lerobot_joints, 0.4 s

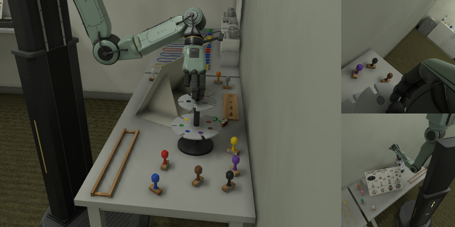R joints -29 9 107 -40 -112 75, 524 101 227, 0 0 -100, 45 -89 0, 24, tips 20 35 148, 31 77 150, 9 78 150, -13 52 67. Torso joints 825. Base. Camera 1007 -879 728, -46 75 -47, 86 52 0
{"j1.pos": -28.7, "j2.pos": 8.8, "j3.pos": 106.8, "j4.pos": -40.4, "j5.pos": -111.6, "j6.pos": 75.0, "grip.pos": 20, "thumb_x.pos": 19.9, "thumb_y.pos": 35.2, "thumb_z.pos": 148.4, "index_x.pos": 31.2, "index_y.pos": 77.3, "index_z.pos": 150.0, "middle_x.pos": 8.7, "middle_y.pos": 78.4, "middle_z.pos": 150.3, "ring_x.pos": -13.4, "ring_y.pos": 52.0, "ring_z.pos": 67.4, "t1.pos": 824.9, "forward.pos": 0.0, "left.pos": 0.0, "turn_left.pos": 0.0}

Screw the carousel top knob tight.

{"j1.pos": -28.6, "j2.pos": 8.7, "j3.pos": 107.0, "j4.pos": -40.2, "j5.pos": -111.5, "j6.pos": 74.8, "grip.pos": 24, "thumb_x.pos": 19.9, "thumb_y.pos": 33.9, "thumb_z.pos": 148.4, "index_x.pos": 31.2, "index_y.pos": 78.3, "index_z.pos": 150.0, "middle_x.pos": 8.6, "middle_y.pos": 80.9, "middle_z.pos": 150.4, "ring_x.pos": -13.4, "ring_y.pos": 52.0, "ring_z.pos": 67.4, "t1.pos": 824.9, "forward.pos": 0.1, "left.pos": 0.0, "turn_left.pos": 0.0}
